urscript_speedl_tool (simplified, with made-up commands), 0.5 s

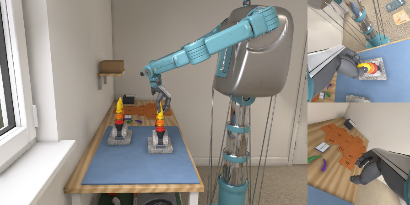R -1 332 1716, 0 100 0, 8 0 100, 40, tips 15 19 125, 24 74 126, 6 74 126. L 38 337 1245, -24 96 -13, -82 -27 -51, 11, tips 27 -34 124, 26 -64 126, 5 -55 124. Base. Camera 573, 0 23 97, 100 -1 0

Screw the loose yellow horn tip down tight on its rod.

right: speedl(in_tool([0.000, 0.000, 0.000, 0.00, 0.00, 0.00]), a=5)
right: rq_move(148)
right: set_thumb([0.000, 0.000, 0.000])
right: set_index([0.000, 0.000, 0.000])
right: set_middle([0.000, 0.000, 0.000])
left: speedl(in_tool([0.000, 0.005, -0.017, 0.00, 0.06, -0.22]), a=5)
left: rq_move(207)
left: set_thumb([0.014, 0.047, 0.013])
left: set_index([0.006, -0.032, 0.008])
left: set_middle([-0.002, -0.017, 0.004])
set_base([0.000, 0.000, 0.000])
